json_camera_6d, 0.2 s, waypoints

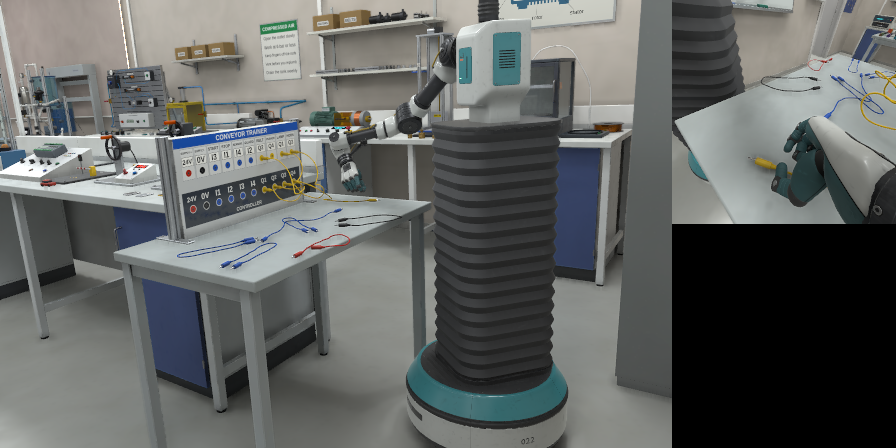R 115 -127 2252, 53 84 12, -19 25 -95, 8, tips 18 31 107, 18 63 108, 7 44 74, -10 40 66, -21 39 59. Base. Camera 1256, -6 -97 -25
{"arm": {"position": [0.115, -0.127, 2.252], "rotation": [0.828, -0.479, -0.291, -0.189, 0.250, -0.950], "gripper": 0.008, "thumb": [0.018, 0.031, 0.107], "index": [0.018, 0.063, 0.108], "middle": [0.007, 0.044, 0.074], "ring": [-0.010, 0.040, 0.066], "little": [-0.021, 0.039, 0.059]}, "base": [0.000, 0.000, 0.000]}

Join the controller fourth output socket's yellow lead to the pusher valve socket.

{"arm": {"position": [0.129, -0.111, 2.257], "rotation": [0.828, -0.479, -0.291, -0.189, 0.250, -0.950], "gripper": 0.008, "thumb": [0.017, 0.030, 0.107], "index": [0.018, 0.063, 0.107], "middle": [0.007, 0.044, 0.074], "ring": [-0.010, 0.040, 0.065], "little": [-0.021, 0.039, 0.059]}, "base": [0.000, 0.000, 0.000]}
